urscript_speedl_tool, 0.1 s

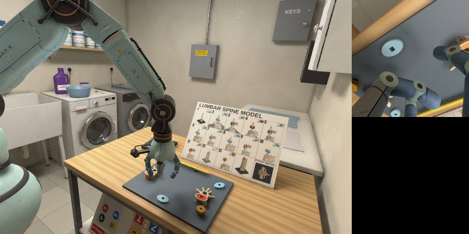R -27 395 555, 0 100 5, 8 -5 100, 61, tips 0 28 102, 38 21 147, -38 22 147. Base. Camera 1314, 2 30 95, 100 -6 0

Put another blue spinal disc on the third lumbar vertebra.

speedl(in_tool([-0.029, -0.081, 0.022, 0.12, 0.03, -0.03]), a=5)
rq_move(147)
set_thumb([0.000, 0.000, 0.000])
set_index([0.000, 0.000, 0.000])
set_middle([0.000, 0.000, 0.000])
set_base([0.000, 0.000, 0.00])
